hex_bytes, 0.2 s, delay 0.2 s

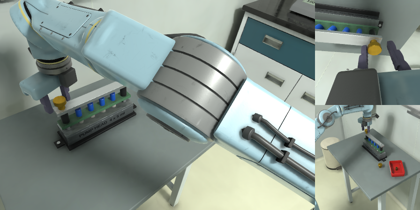R -198 379 401, 0 100 0, -50 0 -87, 41. Camera 527, 6 69 72, 100 -8 0

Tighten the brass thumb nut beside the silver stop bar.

7BA8048057FD7FF3AD6C7
